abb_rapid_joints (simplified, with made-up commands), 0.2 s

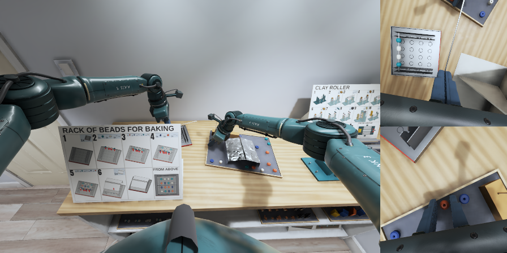R joints 74 25 -101 56 -77 48 -38, 610 -138 24, 19 35 -92, 89 -46 1, 24. L joints 96 17 -110 62 -67 68 -46, 582 71 170, 2 -21 -98, -100 -7 0, 1. Torso joints 485. Base. Camera 114 -4 572, 76 -3 -65, -4 -100 0
T_ROB_R: MoveAbsJ [74.5,25.3,-100.8,56.2,-77.2,48.1,-38.4], v10, fine, tool0;
T_ROB_R: g_MoveTo 23.9;
T_ROB_L: MoveAbsJ [96.3,16.7,-110.0,62.5,-67.4,68.2,-45.7], v10, fine, tool0;
T_ROB_L: g_MoveTo 0.9;
Set_torso [485.3];
Set_base [0.0,0.0,0.0];

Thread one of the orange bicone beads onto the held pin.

T_ROB_R: MoveAbsJ [74.5,25.1,-101.1,56.1,-77.5,48.2,-38.0], v10, fine, tool0;
T_ROB_L: g_MoveTo 0.0;
